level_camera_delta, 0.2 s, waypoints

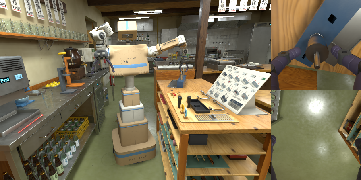R -234 156 966, 0 100 0, 97 0 25, 126, tips 0 -74 146, 0 74 147. L 583 307 1689, 0 100 0, -97 0 -23, 49, tips 0 33 146, 0 -32 147. Base. Camera 1296, -1 30 95, 100 4 0

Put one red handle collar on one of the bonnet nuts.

R499500500500500500500 L498461499500500500490t500495500i500505500 B500500500
